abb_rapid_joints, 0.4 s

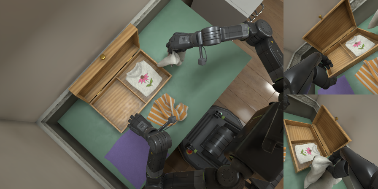R joints 90 29 -58 94 66 -82 24, 577 -65 1018, 7 3 -100, 83 56 8, 2, tips 15 42 123, 23 59 126, 4 58 126, -12 51 122, -27 52 109. L joints 56 45 -14 122 52 -113 35, 471 288 982, 1 0 -100, -100 0 -1, 33, tips 15 -23 124, 21 -70 125, 4 -71 125, -13 -70 121, -28 -73 109. Torso joints 211. Base. Camera 444 323 2115, 10 -12 -99, -75 -66 0
T_ROB_R: MoveAbsJ [90.4,29.0,-58.2,93.7,66.4,-81.6,23.9], vmax, fine, tool0;
T_ROB_R: g_MoveTo 1.8;
T_ROB_R: Set_thumb [15.1,41.5,122.8];
T_ROB_R: Set_index [23.2,59.2,125.9];
T_ROB_R: Set_middle [3.8,57.5,126.4];
T_ROB_R: Set_ring [-12.4,50.9,121.6];
T_ROB_R: Set_little [-27.3,52.4,109.2];
T_ROB_L: MoveAbsJ [56.2,44.9,-14.3,122.2,51.6,-113.0,34.8], vmax, fine, tool0;
T_ROB_L: g_MoveTo 32.8;
T_ROB_L: Set_thumb [15.0,-22.8,124.0];
T_ROB_L: Set_index [20.9,-70.4,125.1];
T_ROB_L: Set_middle [3.6,-70.7,124.9];
T_ROB_L: Set_ring [-12.6,-70.5,121.3];
T_ROB_L: Set_little [-27.7,-73.1,108.9];
Set_torso [210.8];
Set_base [0.0,0.0,0.0];

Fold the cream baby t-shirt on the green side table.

T_ROB_R: MoveAbsJ [91.8,22.8,-61.2,91.9,56.7,-83.8,37.8], vmax, fine, tool0;
T_ROB_R: g_MoveTo 0.0;
T_ROB_R: Set_thumb [20.0,71.7,106.3];
T_ROB_R: Set_index [19.2,37.2,116.9];
T_ROB_R: Set_middle [4.7,44.3,120.2];
T_ROB_R: Set_ring [-12.2,50.2,121.3];
T_ROB_R: Set_little [-27.3,51.4,109.2];
T_ROB_L: g_MoveTo 33.1;
T_ROB_L: Set_thumb [15.0,-22.9,124.0];
T_ROB_L: Set_index [21.1,-70.5,125.0];
T_ROB_L: Set_middle [3.9,-71.4,124.8];
T_ROB_L: Set_little [-27.7,-73.2,108.9];
